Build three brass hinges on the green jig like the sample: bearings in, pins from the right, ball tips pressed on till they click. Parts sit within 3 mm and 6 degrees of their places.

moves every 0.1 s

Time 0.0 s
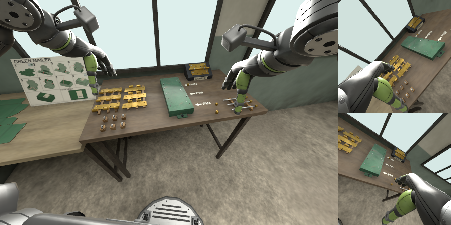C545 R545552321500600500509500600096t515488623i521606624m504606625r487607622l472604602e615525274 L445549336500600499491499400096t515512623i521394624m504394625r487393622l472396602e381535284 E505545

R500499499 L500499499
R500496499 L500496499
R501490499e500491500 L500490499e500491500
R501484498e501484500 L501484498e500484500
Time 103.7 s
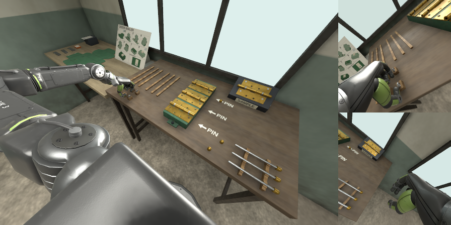C550 R618550261500600500560500580022t515528624i523565625m506565625r490540566l479539559e619540176 L436615384500600500441501419016t517475606i517431608m506457574r490459566l479461559e387543302 E537550

hold
L501498500
hold
L501499500
hold
L501499500
hold
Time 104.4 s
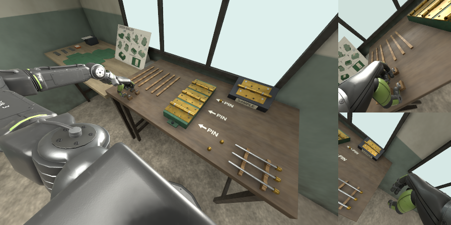C550 R618550261500600500560500580022t515528624i523565625m506565625r490540566l479539559e619540176 L436614384500600500441501419016t517475606i517431608m506457574r490459566l479461559e387543302 E537550

L501504500
L501511499500501500500t500498500i500502500
L500515499t500498499i500502499r500500499
L500515500t500499500i500501500r500501500
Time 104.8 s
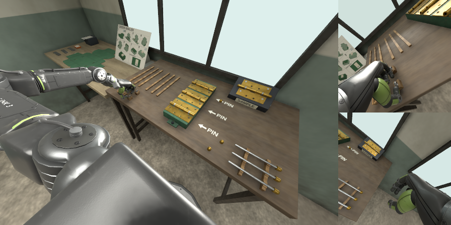C550 R618550261500600500560500580022t515528624i523565625m506565625r490540566l479539559e619540176 L436619384500600500440501420013t517473606i517433607m506457574r490459566l479461559e387543304 E537550

L501509500t500497499i500503499r500500499
L501503499t500494498i501506498m500500497r500500497l500500498
Lt500500501i500501500m500500499r500500499l500500499
Lt500499500i500501500
L500499500t500502501i500499501m500500502r500500502l500500502
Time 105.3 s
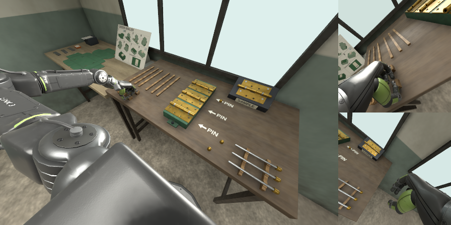C550 R618550261500600500560500580022t515528624i523565625m506565625r490540566l479539559e619540176 L436621384500600500440501420009t517471606i518436607m506457573r490460565l479461558e388544305 E537550

L500499500t500497500i500504501
Lt500496501l500500501
Li500504500
Lt500497500i501505500
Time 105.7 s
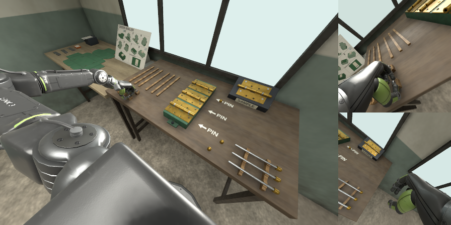C550 R618550261500600500560500580022t515528624i523565625m506565625r490540566l479539559e619540176 L436621384500600500440501420005t517468607i518439608m507457574r490460566l478461560e388544304 E537550

Lt500502500i500501500
Lt501497498i501504498m500500499r500500499l500500499
Lt501493495i501507495m500500497r500500497l501500497
Lt501489494i502509494
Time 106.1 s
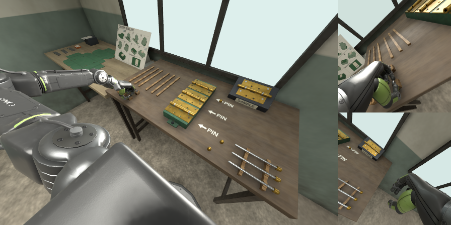C550 R618550261500600500560500580022t515528624i523565625m506565625r490540566l479539559e619540176 L436621384500600500440501420005t518468606i518440608m507457572r490460564l479461558e388544304 E537550

Lm500500497r500500497l501499497
Lt500489495i502511495m500500497r500500497l501500498
Lm500500497r500500497l500500498
Lm500500497r500500497l500500498
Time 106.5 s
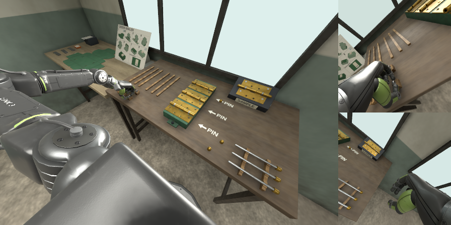C550 R618550261500600500560500580022t515528624i523565625m506565625r490540566l479539559e619540176 L436621384500600500440501420005t518468607i518440608m507457568r490460561l479460555e388544304 E537550

hold
Lt501489494i502511494m500500497r500499497l500499498
L500490500
L501477500m500500497l500499498
L507465499500500501500m500499498r499499498l500499498
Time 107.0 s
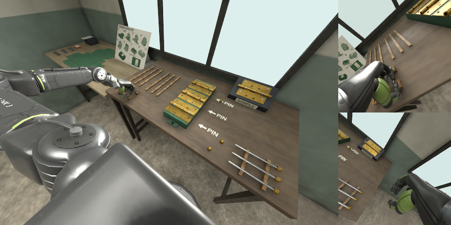C550 R618550261500600500560500580022t515528624i523565625m506565625r490540566l479539559e620540176 L436617384500600500440501420005t518468607i518440608m507456565r490459558l479459553e387543303 E537550

L515458497
L529466495502500503500e501501502
L543481493503500504500m500499499r500498499e505507512
L552493493503500504500
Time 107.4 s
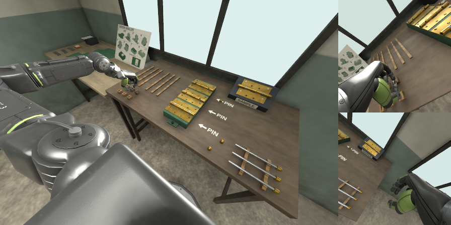C550 R618550261500600500560500580022t515528624i523565625m506565625r490540566l479539559e620540176 L448603382496600503440500420005t518468607i518440608m507455563r490458556l478458551e388543305 E537550

L553497493503500504500
L553500492503500505500
L553498492504500504500
L553498492504500504500
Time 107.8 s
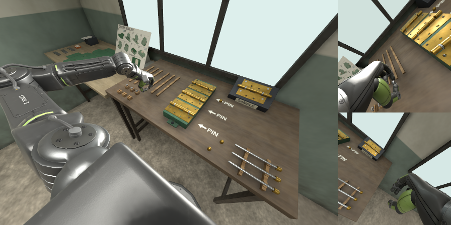C550 R618550261500600500560500580022t515528624i523565625m506565625r490540566l479539559e619540176 L470603379490599508440500420005t518468607i518440608m507455563r490457556l478458551e395550317 E537550

L553498492503500504500
L553498492503500504500
L553499492504500505500
L553499492504500505500
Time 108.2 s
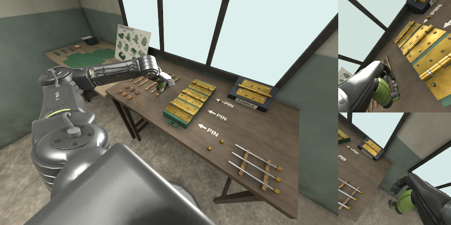C550 R618550261500600500560500580022t515528624i523565625m506565625r490540566l479539559e619540176 L493602377483598513440500420005t518468607i518440608m507455563r490457556l478458551e412559333 E537550

L553498492503500504500e552514529
L552498492503500504500
L552498491504500505500
L552499491504501505500
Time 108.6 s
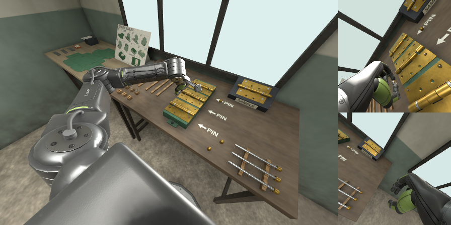C550 R618550261500600500560500580022t515528624i523565625m506565625r490540566l479539559e619540176 L515602374476596518440500420005t518468607i518440608m507455563r490457556l478458551e436565344 E537550

L552499492504501504500
L551500492504500504500
L550501491504500504500e556498502
L537507493503500503500e541499499
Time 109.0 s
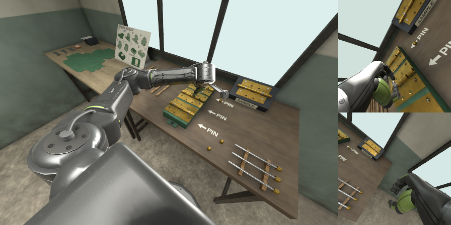C550 R618550261500600500560500580022t515528624i523565625m506565625r490540566l479539559e619540176 L537602371470593523440500420005t518468607i518440608m507455563r490457556l478458551e461566347 E537550

L519514497e521506497
L505514499
hold
hold
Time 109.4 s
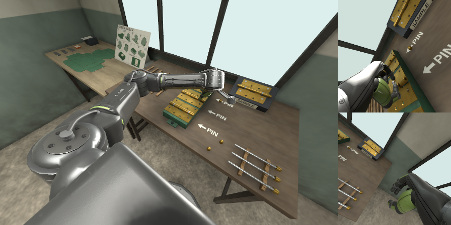C550 R617550261500600500560500580022t515528624i523565625m506565625r490540566l479539559e619540175 L543607370469592524440501420005t518468607i518440608m507455563r490457556l478458551e466569346 E537550

hold
hold
hold
hold
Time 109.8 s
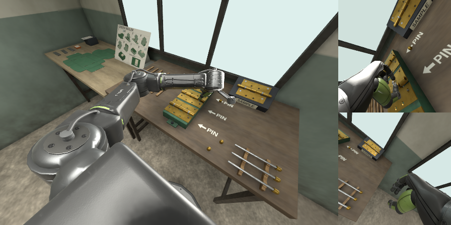C550 R617550261500600500560500580022t515528624i523565625m506565625r490540566l479539559e619540176 L543607370469592524440501420005t518468607i518440608m507455563r490457556l478458551e466569346 E537550

L497500500
hold
L498499500
hold
Lt500489495i502512493
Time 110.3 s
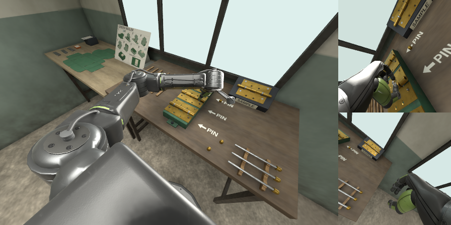C550 R617550261500600500560500580022t515528624i523565625m506565625r490540566l479539559e619540175 L542607370469592524440501420005t518468607i518440608m507455563r490457556l478458551e466569346 E537550

L498500500
L498505501499501499500
L498508501498502498500
L500505500496501496500
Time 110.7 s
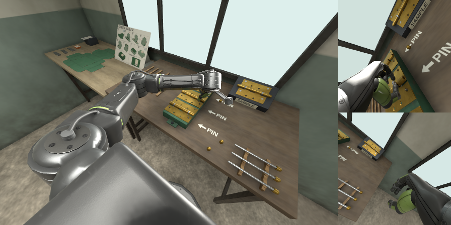C550 R617550261500600500560500580022t515528624i523565625m506565625r490540566l479539559e619540175 L542610370471593523438500421006t517468607i518440608m507455563r490457556l478458551e464570346 E537550

L501500499495501494500
L499499500493500490500
L497499501491500488500
L497499501491500487500
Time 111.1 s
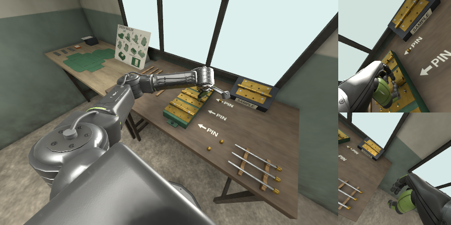C550 R617550261500600500560500580022t515528624i523565625m506565625r490540566l479539559e619540176 L543610370485598512438500421006t517468607i518440608m507455563r490457556l478458551e459572346 E537550

L497499501491500487500
L496500501491500488500
L497501502493500490500
L498500501496500494500
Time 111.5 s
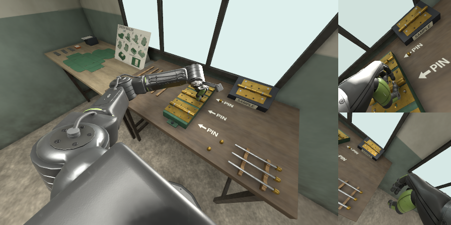C550 R618550261500600500560500580022t515528624i523565625m506565625r490540566l479539559e619540175 L543611370501600501438501421006t517468607i518440608m507455563r490457556l478458551e451574345 E537550

hold
hold
L499502500
L499505500
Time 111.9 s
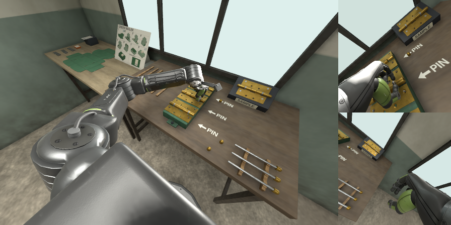C550 R618550261500600500560500580022t515528624i523565625m506565625r490540566l479539559e619540176 L543611370502600500438501421006t517468607i518440608m507455563r490457556l478458551e450574345 E537550

L498506500
L498505500t501491495i502509495
L498504500t500497499i500503499
Lt500501500i500499500
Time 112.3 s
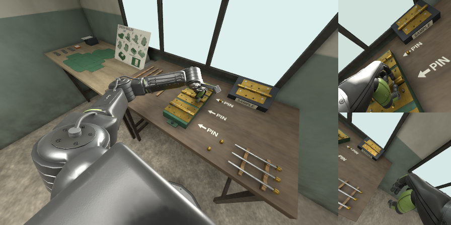C550 R618550261500600500560500580022t515528624i523565625m506565625r490540566l479539559e619540176 L542614370502600500438501421006t517468607i518440608m507455563r490457556l478458551e450576344 E537550

L499500499t500504501i500497500
Lt499506501i499494500
Lt500506501i499492500m500501505r500502504l500501504
Lt500503499m500502507l500501503
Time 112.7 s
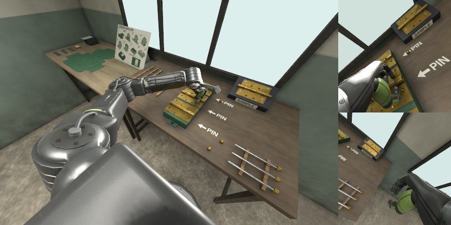C550 R618550261500600500560500580022t515528624i523565625m506565625r490540566l479539559e619540176 L542614370502600500438501421015t517475608i517433608m507456565r490458558l478459553e450576344 E537550

L499499500t500501498m500502507r500502507l501502506
Lm500500506r500500504l500501503
L499492500m500500504r500500504l500500503
L498479500m500500503r500500502l500500502e501488504
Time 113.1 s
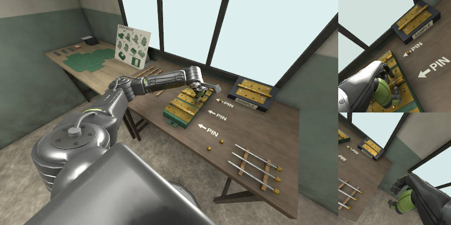C550 R618550261500600500560500580022t515528624i523565625m506565625r490540566l479539559e619540175 L542612370502600500438501421016t517475606i517431608m507457573r490459563l478460557e450575344 E537550

L488473503r500500502l501501502
L471478509r500500502l501500501
L457487515l501500501
L451494517r500501501
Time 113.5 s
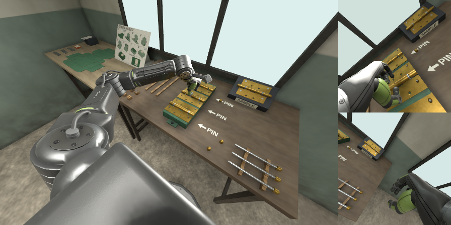C550 R617550261500600500560500580022t515528624i523565625m506565625r490540566l479539559e619539176 L529604375502600500438501421015t517475606i517431608m507457574r490459566l479461559e440570344 E537550

L449499518500500501500
L449500518
L450500517
L450500517500499500500
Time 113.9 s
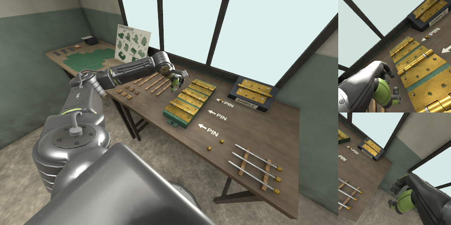C550 R618550261500600500560500580022t515528624i523565625m506565625r490540566l479539559e619539176 L508604382501600500439501421015t517475606i517431608m507457574r490460566l479461559e422566339 E537550

L449499517
L449499517
L450500517
L450500518
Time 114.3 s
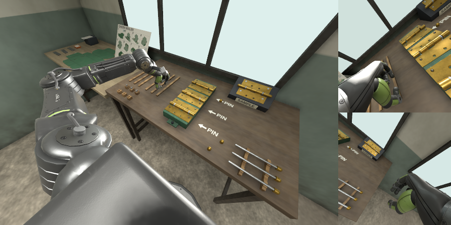C550 R618550261500600500560500580022t515528624i523565625m506565625r490540566l479539559e619539176 L486604390501600500439501421015t517475606i517431608m507457574r490460566l479461559e408560330 E537550

L450500518
L450500517
L450499517500499501500
L450499517
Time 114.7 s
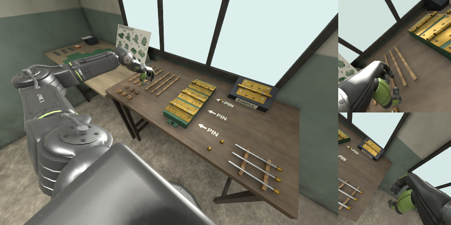C550 R618550261500600500560500580022t515528624i523565625m506565625r490540566l479539559e619539176 L464604398500600500440500420015t517475606i517431608m507457574r490460566l479461559e400554323 E537550

L450500517
L450500517
L450500518
L450500517
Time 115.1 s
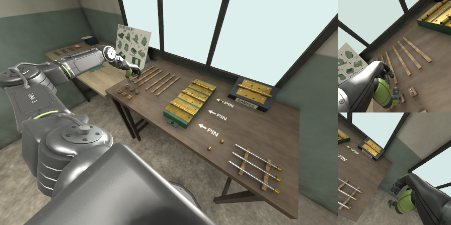C550 R618550261500600500560500580022t515528624i523565625m506565625r490540566l479539559e619539176 L442605406500600500440500420015t517475606i517431608m507457574r490460566l479461559e397551319 E537550

L452503516
L456510515
L467517512
L483521506
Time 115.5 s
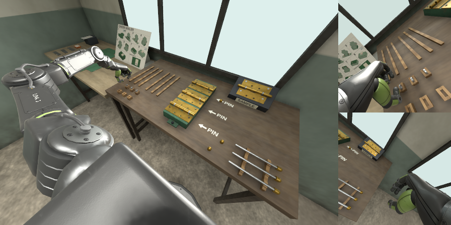C550 R618550261500600500560500580022t515528624i523565625m506565625r490540566l479539559e620539176 L426610411501600499440500420015t517475606i517431608m507457574r490460566l479461559e398552320 E537550

L495517502501499501500
hold
L501500499
hold
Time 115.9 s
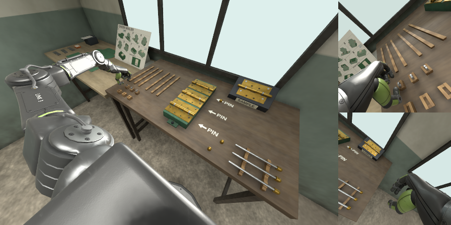C550 R618550261500600500560500580022t515528624i523565625m506565625r490540566l479539559e619539176 L425614412500600500441500420015t517475606i517431608m507457574r490460566l479461559e398553321 E537550

hold
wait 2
L502498498
hold
L501498499
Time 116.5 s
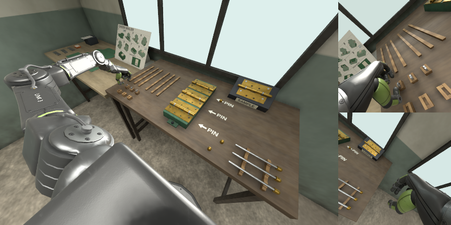C550 R618550261500600500560500580022t515528624i523565625m506565625r490540566l479539559e619539176 L426614412500600500441500420015t517475606i517431608m507457574r490460566l479461559e398553321 E537550

hold
hold
L501506500500501500500
L501513500t500499500i500501500
L501515499t501497499i501504498
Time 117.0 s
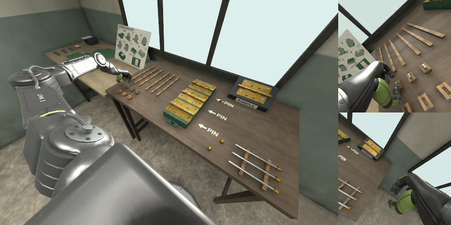C550 R618550261500600500560500580022t515528624i523565625m506565625r490540566l479539559e619539176 L426618412500600500440500420015t517474606i517432608m507457574r490460566l479461559e399554322 E537550

L500513499t500498500i500502500
L500507499t500496499i500504499r500500499
Lt500500501i500500501r500500501
Lt500498499i500503499m500500499r500500499l500500499
L501499499t500498501i500504501m500500501r500500501l500500501
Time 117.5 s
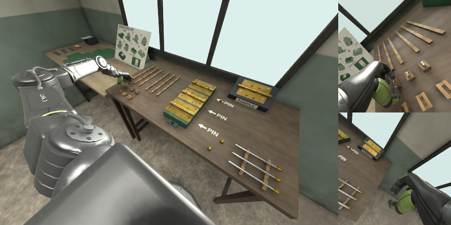C550 R618550261500600500560500580022t515528624i523565625m506565625r490540566l479539559e619539176 L426621412500600500440500420010t517472606i518435607m507457574r490460566l479461559e399555322 E537550

Lt500496500
Lt500496501i500504501l500500501
Li501505500
Lt501500500i501506499r500500499
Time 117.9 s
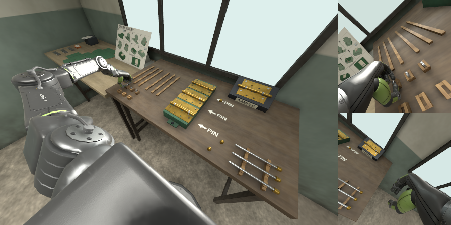C550 R618550261500600500560500580022t515528624i523565625m506565625r490540566l479539559e619539176 L426621412500600500440500420005t517468607i518439609m507457574r490460567l479461560e399555322 E537550

Lt501499498i501503498m500499499l500500499
Lt501494496i501506496m500500497r500500497l500500497
Lt501490495i502509494r500500497l501500497
Lt501490495i502510494m500500497r500500497
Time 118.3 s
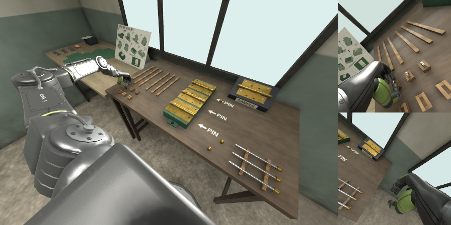C550 R618550261500600500560500580022t515528624i523565625m506565625r490540566l479539559e619539176 L426621412500600500440500420005t518468607i518440608m507457572r490460564l479461558e399555322 E537550

Lt500489494i502512493m500500497r500500497l501499497
Lm500500497r500500497
Lm500500497r500500497l500500498
Lm500500497r500500497l500500498
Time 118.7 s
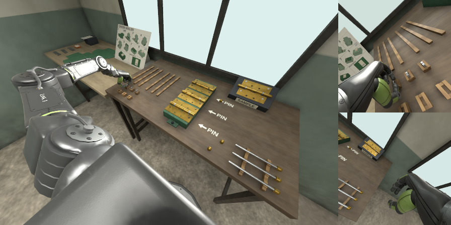C550 R618550261500600500560500580022t515528624i523565625m506565625r490540566l479539559e619539176 L426621412500600500440500420005t518468607i518440608m507457568r490460561l479460555e399555322 E537550

L500491500
L500477500m500500497r500499497l500499498
L506464498
L516458494501501501500
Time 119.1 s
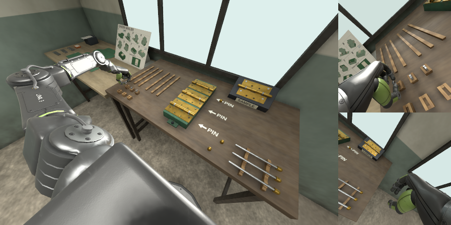C550 R618550261500600500560500580022t515528624i523565625m506565625r490540566l479539559e620539176 L427613412500600500440500420005t518468607i518440608m507457565r490459557l479459552e398553321 E537550

L529463490502500503500m500499498r499499499l500499499
L543479486503500504500
L552492484503500505500
L555497484503500505500m500499499r500498499
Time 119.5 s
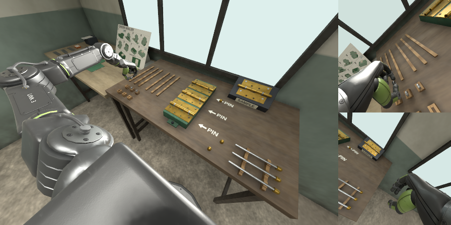C550 R618550261500600500560500580022t515528624i523565625m506565625r490540566l479539559e619539176 L443603407494600504440500420005t518468607i518440608m507456563r490459557l478458551e397551320 E537550

L555498484504500504500
L554498484504500504500
L554498484504500505500e516512518
L554498484504500505500e521512520
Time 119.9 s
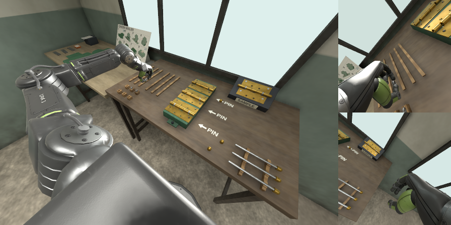C550 R618550261500600500560500580022t515528624i523565625m506565625r490540566l479539559e619540176 L466602400487599510439500420005t518468607i518440608m507455562r490457556l478458551e402555325 E537550

L554497484504500505500
L553499483503500505500
L554498484503500505500
L554498484504500505500
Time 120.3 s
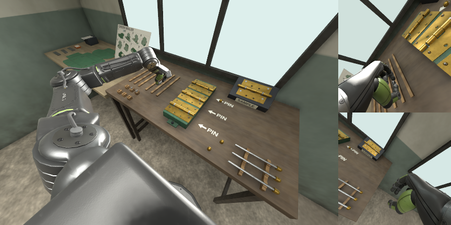C550 R618550261500600500560500580022t515528624i523565625m506565625r490540566l479539559e619540176 L489602394480597515439500421005t518468607i518440608m507455562r490457556l478458551e415562335 E537550

L554498483504500505500
L553498483504500505500
L553499483504500505500e552508517
L552500484504500505500
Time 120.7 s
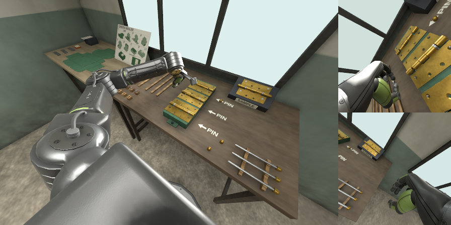C550 R618550261500600500560500580022t515528624i523565625m506565625r490540566l479539559e619540176 L512601387472594521439500420005t518468607i518440608m507455562r490457556l478458551e436568344 E537550

L542505487503500504500
L525514491502500502500
L509515496
L501508499
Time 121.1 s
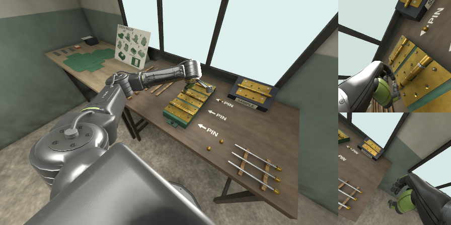C550 R617550261500600500560500580022t515528624i523565625m506565625r490540566l479539559e619540176 L524606384469592524440500420005t518468607i518440608m507455562r490457556l478458551e449571346 E537550

hold
hold
hold
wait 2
L497500500
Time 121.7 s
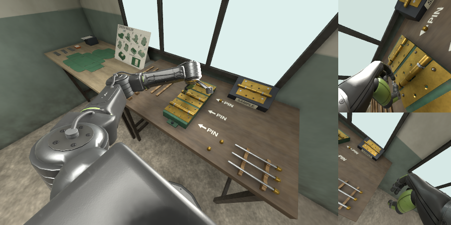C550 R618550261500600500560500580022t515528624i523565625m506565625r490540566l479539559e619540176 L525606384469592524439500420005t518468607i518440608m507455562r490457556l478458551e449571345 E537550

hold
hold
hold
L499504500498501498500
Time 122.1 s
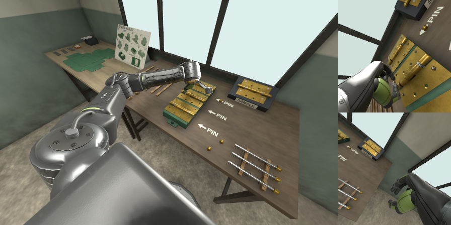C550 R618550261500600500560500580022t515528624i523565625m506565625r490540566l479539559e619540176 L524607384469592524439500421005t518468607i518440608m507455562r490457556l478458551e448571345 E537550

L499509500496502495500
L499507500495502494500
L500502499495501494500
L500499499494500491500
